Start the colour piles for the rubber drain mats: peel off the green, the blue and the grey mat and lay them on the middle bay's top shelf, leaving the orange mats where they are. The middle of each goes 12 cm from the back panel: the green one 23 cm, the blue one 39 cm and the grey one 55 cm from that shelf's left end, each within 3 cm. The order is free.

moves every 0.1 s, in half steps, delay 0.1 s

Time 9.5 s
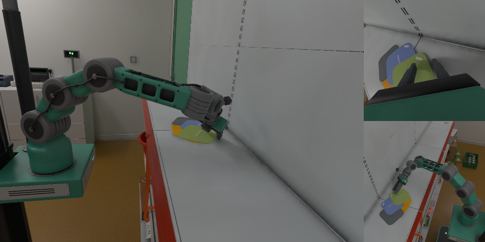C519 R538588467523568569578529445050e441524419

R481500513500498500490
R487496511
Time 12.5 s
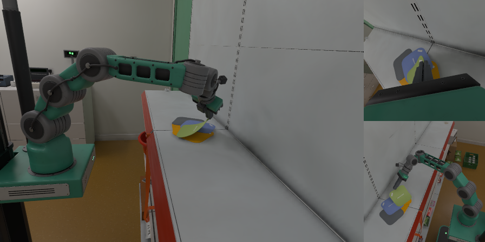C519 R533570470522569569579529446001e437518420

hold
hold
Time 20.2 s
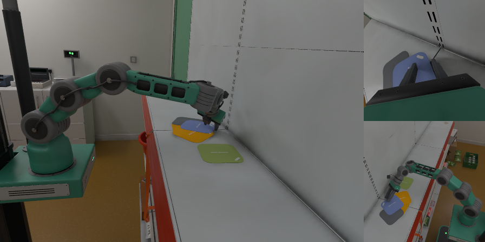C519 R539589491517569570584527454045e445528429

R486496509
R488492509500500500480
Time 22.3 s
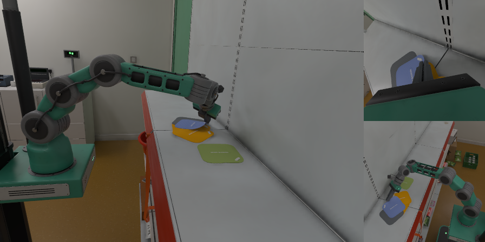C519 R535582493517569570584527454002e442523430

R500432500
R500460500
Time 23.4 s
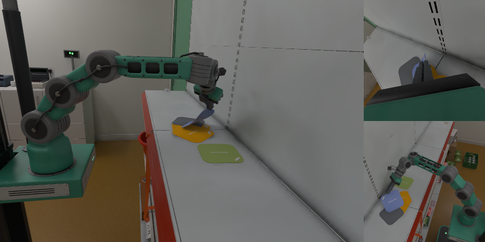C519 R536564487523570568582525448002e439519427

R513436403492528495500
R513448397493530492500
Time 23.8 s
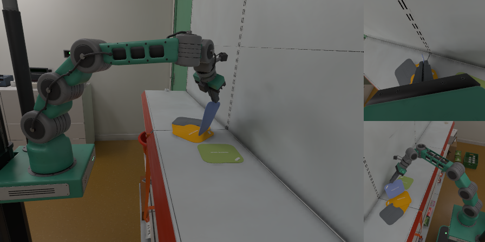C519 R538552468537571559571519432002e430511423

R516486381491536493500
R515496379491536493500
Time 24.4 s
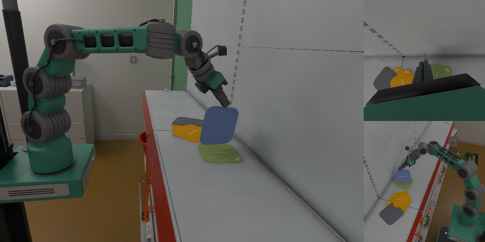C519 R542548433560571536545508411002e414504421

R514506382491532493500
R516514387492526495500
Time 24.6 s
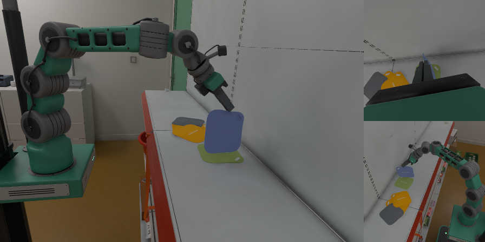C519 R543548421565571527533505406002e411503421

R517526396494518496500
R518536406497512497500
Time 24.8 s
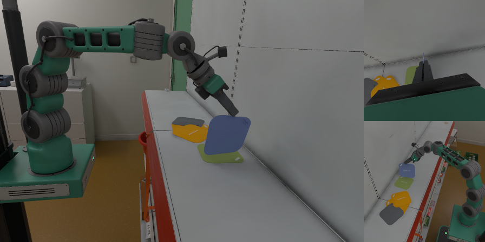C519 R545550407569570517523501403002e411503419

R519542414
R517546419
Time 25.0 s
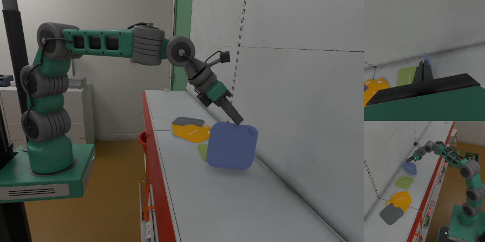C519 R547554398570570515520500402002e414505416

R518552421
R516558428
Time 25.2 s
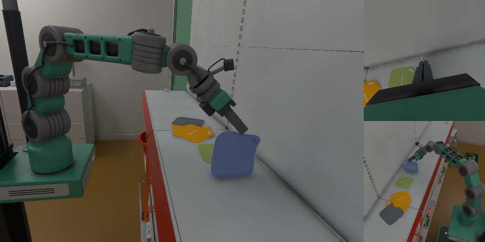C519 R548557392570570514520500402002e416506414

R515562437
R512570446
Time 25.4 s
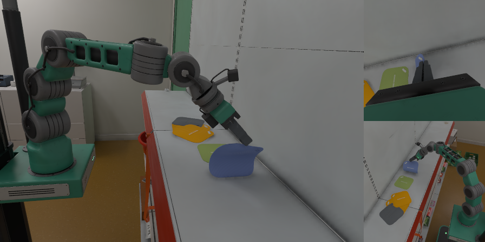C519 R549563385570570514520500402002e419509410

R509574456
R508578463
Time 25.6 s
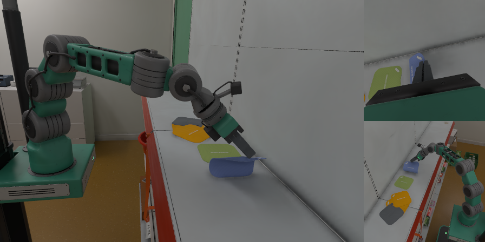C519 R551569379570570515520500402002e422512407

R506576470500500500528
R504572477
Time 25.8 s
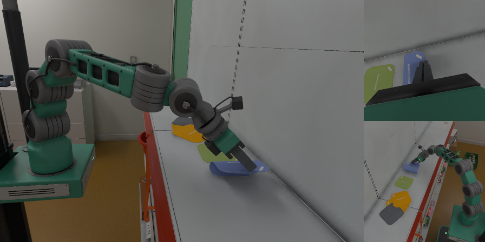C519 R551577375570570514520500402002e424515404

R504558482
R502534489
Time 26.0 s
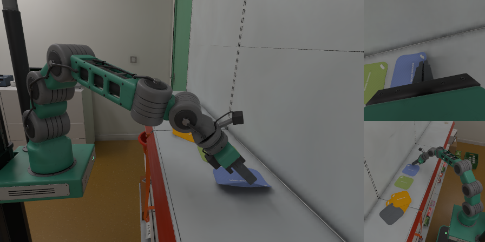C519 R552584373570570515520500402002e426517402

hold
hold
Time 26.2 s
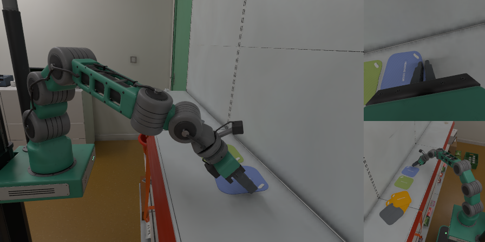C519 R552589371570570515520500402013e427519401

hold
hold
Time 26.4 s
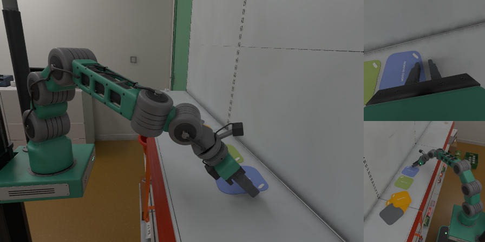C519 R552589371570570515520500402030e427519401

hold
hold
R494480517499496498512
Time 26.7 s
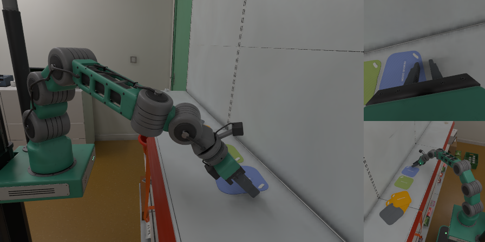C519 R552589371570570515520500402030e427519401

R486460537497492499524
R475446565497486499500
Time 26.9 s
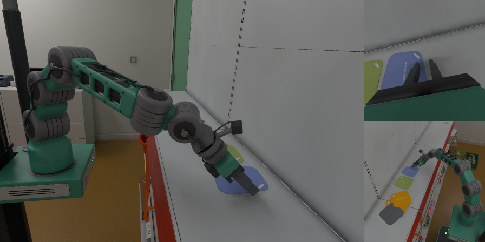C519 R551585374570569516522499403030e425517403

R468450586497482499525
R463466601497476499500
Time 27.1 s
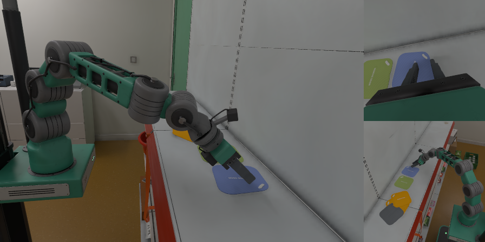C519 R549581380570569518526499404042e423515405

R460482611497474499500
R458494612497474499500
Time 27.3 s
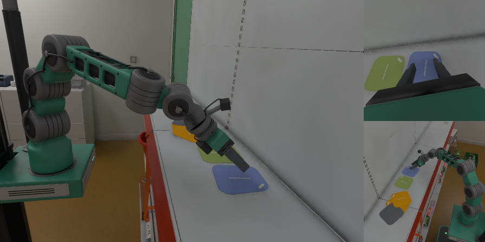C519 R544578393568569524536497407055e418510410

R457500614495474498500
R456500612495472498500
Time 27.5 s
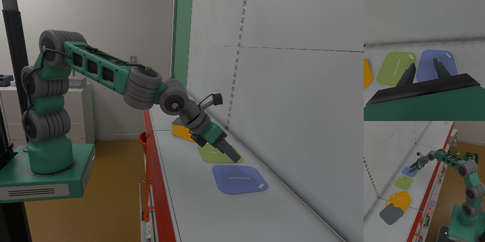C519 R541578401567569528542496409055e416508412

R456502612497472499500
R458500612497474499500
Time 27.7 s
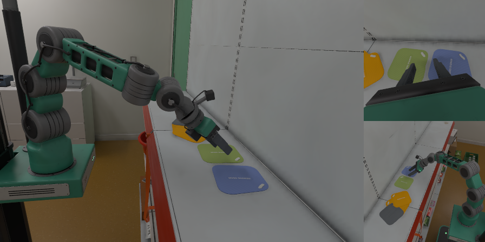C519 R536578415564569534552493415055e411505418

R458500612497474499500
R456500612497474499500
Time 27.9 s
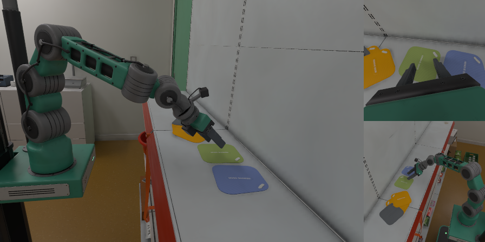C519 R532578427562569538559492420055e407504421

R457502610497474499500
R456500610496472500500
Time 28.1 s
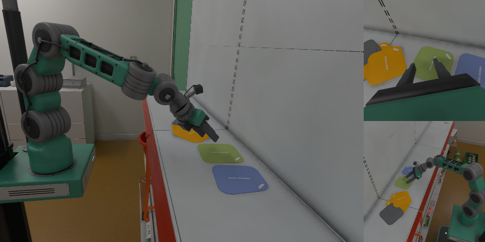C519 R528578437559569543565491425055e405503424

R456500612495472498500
R456500612497474497500
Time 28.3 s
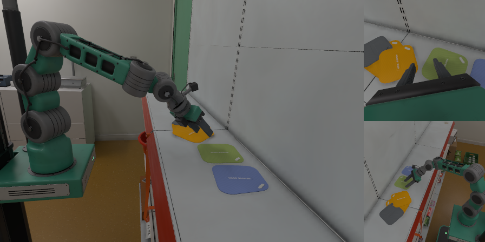C519 R524578449555569547572489432055e402502426

R456502610497474499500
R457500608497474499500
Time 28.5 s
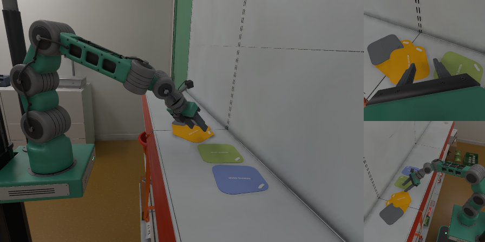C519 R519578459551569551578487438055e400502428

R457500610497472499500
R457500608497474497500
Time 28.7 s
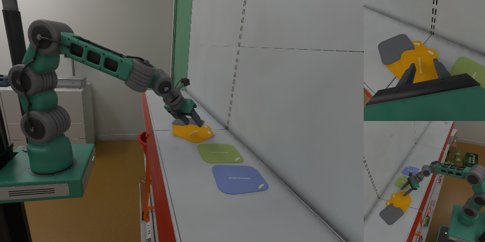C519 R516578468548570553582487444055e399501429

R455500608497474497500
R456500610497474497500
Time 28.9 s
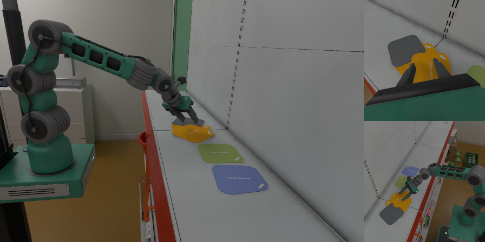C519 R512578478544570556586485451055e399501430

R456502610497474499500
R458514605497476499500
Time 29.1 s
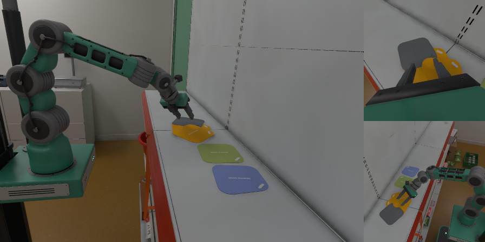C519 R508579490539570559590484459055e398501432

R460526598497480499500
R468538576497488499500
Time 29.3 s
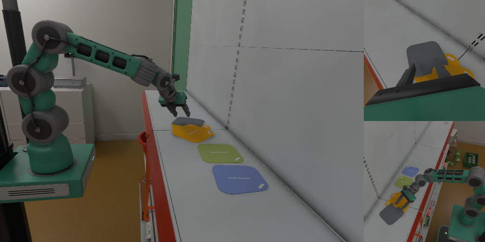C519 R503581502534571562593483468055e399502434

R480540550500494500500
R489528523
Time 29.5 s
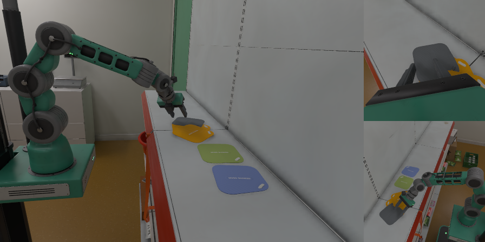C519 R501584507533571562594482470055e400502435

hold
hold
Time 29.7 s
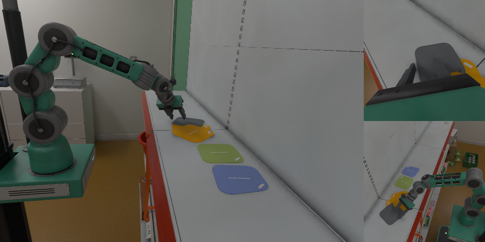C519 R500587509532571562594483471055e401502435

hold
hold
R498502501
